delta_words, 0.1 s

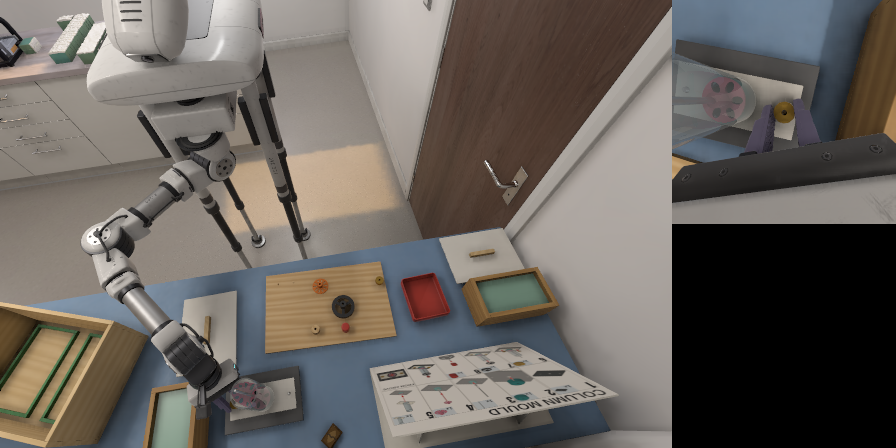R -311 891 49, 23 90 -36, -84 0 -55, 24. Base. Camera 932, -5 83 55, 100 5 0

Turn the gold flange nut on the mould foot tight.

R left 1 tipaway 0 open 15 B500500500
